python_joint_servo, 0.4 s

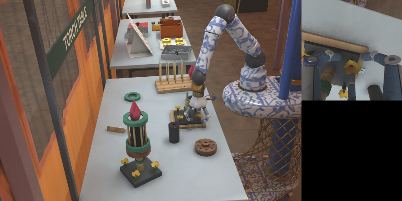R joints -18 32 12 123 -16 26 -31, 395 179 32, 1 -1 -100, 27 96 0, 53, tips 0 -34 136, 30 17 136, -30 17 136. Torso joints 529. Base. Camera 618 1648 985, 1 -87 -49, -100 2 -6
arm.servo_j([-0.317, 0.551, 0.209, 2.153, -0.276, 0.456, -0.549])
arm.gripper.move(0.053)
arm.move_thumb(0.000, -0.034, 0.136)
arm.move_index(0.030, 0.017, 0.136)
arm.move_middle(-0.030, 0.017, 0.136)
torso.move(0.529)
base.move(0.000, 0.000, 0.000)

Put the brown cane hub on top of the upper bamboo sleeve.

arm.servo_j([-0.310, 0.533, 0.218, 2.153, -0.269, 0.474, -0.555])
arm.gripper.move(0.054)
arm.move_thumb(0.000, -0.035, 0.137)
arm.move_index(0.031, 0.017, 0.137)
arm.move_middle(-0.030, 0.017, 0.137)
